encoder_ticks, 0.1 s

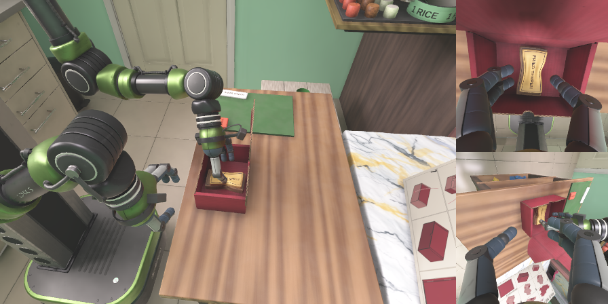R joints -6 1 122 -7 -112 -87, 478 -112 191, 16 58 -80, -13 82 56, 49, tips 0 -34 145, 12 33 147, -12 33 146. L joints -12 9 93 37 -81 97, 570 62 81, 26 0 -97, 0 -100 0, 59, tips 0 39 145, 12 -37 147, -12 -37 147. Torso joints 606. Base. Camera 641 -389 663, -9 65 -75, 99 13 -1
1976,2062,3439,1973,776,1061,49,0,-34,145,12,33,147,-12,33,146,1917,2151,3106,2466,1131,3152,59,0,39,145,12,-37,147,-12,-37,147,606,0,0,2048

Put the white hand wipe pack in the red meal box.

1976,2062,3439,1972,776,1061,49,0,-34,145,12,33,147,-12,34,146,1958,2142,3201,2475,1036,3173,59,0,39,145,12,-38,147,-12,-37,147,605,0,0,2048
